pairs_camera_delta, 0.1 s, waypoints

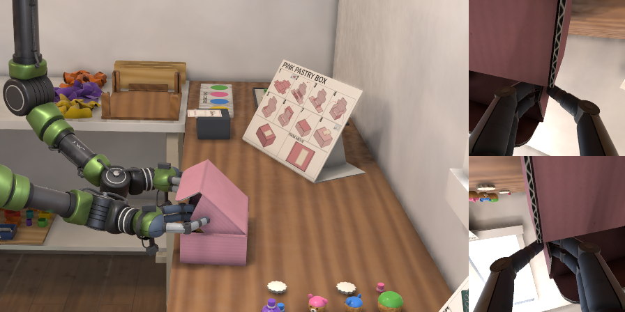R -74 140 1644, 98 -7 18, -19 -36 91, 4, tips 0 -12 145, 12 9 146, -12 9 147. L -65 68 1834, 96 9 -26, 27 -33 90, 0, tips 0 6 144, 12 -8 146, -12 -8 147. Base. Camera 1690, 3 -93 -36

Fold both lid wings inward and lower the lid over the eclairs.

R: position x=+0 y=+0 z=+0 rotation rx=+0.0 ry=-0.1 rz=+0.1 grip=+18 thumb thumb_x=+0 thumb_y=-11 thumb_z=+0 index index_x=+0 index_y=+11 index_z=+0 middle middle_x=+0 middle_y=+11 middle_z=+0 | L: position x=+1 y=+1 z=+0 rotation rx=+0.3 ry=-0.2 rz=+0.8 grip=+1 thumb thumb_x=+0 thumb_y=-17 thumb_z=-10 index index_x=+0 index_y=+19 index_z=-10 middle middle_x=+0 middle_y=+14 middle_z=-7 | base forward=+0 left=+0 turn_left=+0.0
